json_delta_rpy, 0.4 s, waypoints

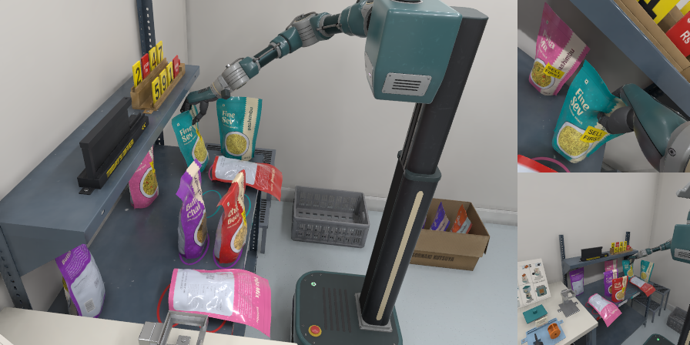R 629 -213 203, 22 2 -97, 97 8 22, 2, tips 18 47 121, 22 64 128, 4 64 127, -12 66 121, -27 83 109. Base. Camera 318 1054 850, 5 -83 -55, -99 -9 5

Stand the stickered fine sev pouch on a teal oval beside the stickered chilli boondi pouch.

{"arm": {"position": {"x": -6.9, "y": 9.0, "z": 4.8}, "rotation": {"roll": 0.1, "pitch": 3.2, "yaw": 7.5}, "grip": 0.00, "thumb": {"thumb_x": 0.9, "thumb_y": 11.2, "thumb_z": -4.5}, "index": {"index_x": -0.6, "index_y": -9.5, "index_z": -2.5}, "middle": {"middle_x": 0.3, "middle_y": -3.8, "middle_z": -1.5}, "ring": {"ring_x": 0.0, "ring_y": -0.1, "ring_z": 0.0}, "little": {"little_x": 0.0, "little_y": 0.2, "little_z": 0.0}}, "base": {"forward": 0.0, "left": 0.2, "turn_left": 0.0}}
